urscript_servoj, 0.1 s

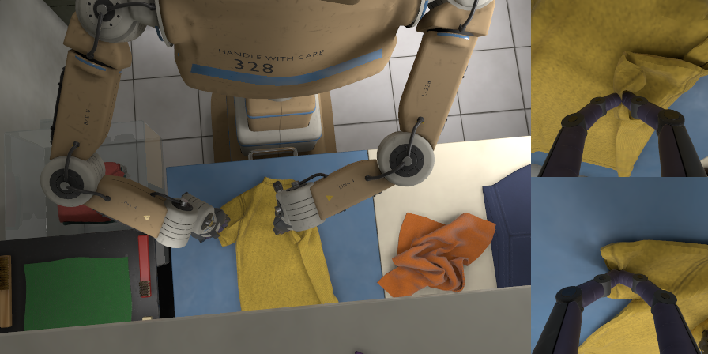R joints 65 30 -94 93 -64 -27 25, 380 -190 836, 15 10 -98, -53 85 1, 0, tips 0 -6 145, 0 4 145. L joints 72 -13 -104 60 -69 -22 96, 387 -6 852, 20 -1 -98, -39 92 -9, 0, tips 0 10 147, 0 -5 146. Torso joints 596. Base. Camera 395 -70 1972, -12 1 -99, 8 100 0
servoj([1.1401, 0.5189, -1.6436, 1.6268, -1.1145, -0.4713, 0.4334]) # right
rq_move(255) # right
set_thumb([0.000, -0.006, 0.145]) # right
set_index([0.000, 0.004, 0.145]) # right
servoj([1.2541, -0.2349, -1.8079, 1.0532, -1.2031, -0.3822, 1.6815]) # left
rq_move(255) # left
set_thumb([0.000, 0.010, 0.147]) # left
set_index([0.000, -0.005, 0.146]) # left
set_torso([0.596])
set_base([0.000, 0.000, 0.0000])

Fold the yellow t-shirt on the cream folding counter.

servoj([1.1380, 0.5179, -1.6453, 1.6230, -1.1124, -0.4712, 0.4302]) # right
set_thumb([0.000, 0.023, 0.125]) # right
set_index([0.000, -0.036, 0.113]) # right
servoj([1.2548, -0.2302, -1.8070, 1.0579, -1.2039, -0.3828, 1.6813]) # left
set_thumb([0.000, 0.012, 0.145]) # left
set_index([0.000, -0.011, 0.145]) # left
set_base([0.000, 0.000, 0.0001])
